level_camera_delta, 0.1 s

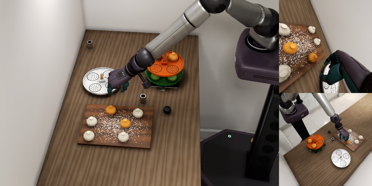R -100 1217 1232, -10 95 30, -94 0 -34, 21, tips 15 21 125, 15 72 126, 6 44 74, -10 40 66, -22 39 60. Base. Camera 1309, 0 71 71, 100 0 0

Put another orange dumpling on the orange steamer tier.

R477518461505498503499t500500500i500500500m500500500r500500500l501500499 B500500500
